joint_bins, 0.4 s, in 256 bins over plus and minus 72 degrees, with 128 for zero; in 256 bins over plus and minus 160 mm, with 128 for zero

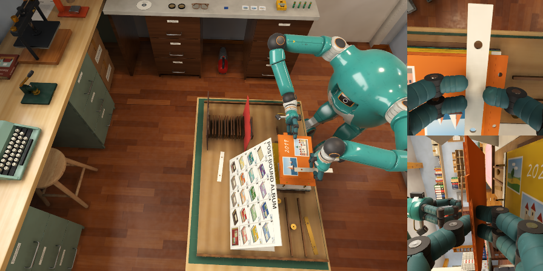R joints 124 57 -115 121 -52 -45 -36, 530 73 922, 50 87 -1, 0 -1 -100, 0, tips 0 -9 145, 12 7 146, -12 7 146. L joints 132 69 -87 80 -71 100 100, 574 257 957, -7 3 -100, 50 87 0, 14, tips 0 16 129, 12 -15 130, -12 -15 130. Torso joints 347. Base. Camera 1189 388 2002, -21 -43 -88, -89 45 0

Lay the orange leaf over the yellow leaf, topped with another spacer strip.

122 127 129 123 120 129 133 0 128 128 128 128 128 128 128 128 128 128 128 128 128 128 128 128 0 128 128 128 128 128 128 128 128 128 128 128 128 128
